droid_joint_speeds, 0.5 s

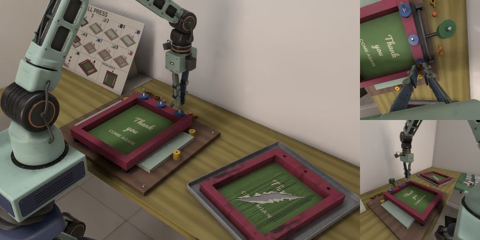R joints 3 29 -11 99 7 53 -105, 523 -97 936, 0 0 -100, 100 -2 0, 17. Torso joints 325. Base. Camera -387 -781 1621, 66 49 -56, 62 -79 3

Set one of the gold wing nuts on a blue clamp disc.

[0.00, 0.02, 0.01, 0.02, 0.00, -0.04, 0.00, 0.94, 0.000, 0.000, 0.000, 0.000]
